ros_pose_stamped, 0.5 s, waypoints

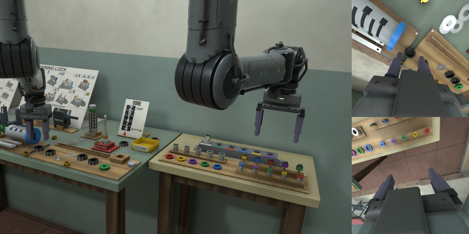R 394 -345 993, 0 0 -100, 0 -100 0, 94. L 264 473 860, 0 0 -100, 47 -88 0, 45. Base. Camera -416 -399 1244, 87 40 -27, 43 -90 5
right_pose: {position: {x: 0.3939, y: -0.3449, z: 0.9934}, orientation: {x: 1.000, y: 0.000, z: 0.000, w: 0.000}}
right_gripper: {position: 0.0940}
left_pose: {position: {x: 0.2644, y: 0.4731, z: 0.8599}, orientation: {x: -0.970, y: -0.244, z: 0.001, w: 0.000}}
left_gripper: {position: 0.0449}
base: {forward: 0.0000, left: 0.0000, turn_left: 0.000}

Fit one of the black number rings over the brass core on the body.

right_pose: {position: {x: 0.3941, y: -0.3449, z: 0.9937}, orientation: {x: 1.000, y: 0.000, z: 0.000, w: 0.000}}
left_pose: {position: {x: 0.2628, y: 0.4738, z: 0.8258}, orientation: {x: -0.969, y: -0.247, z: 0.001, w: 0.000}}
base: {forward: 0.0000, left: 0.0001, turn_left: 0.000}
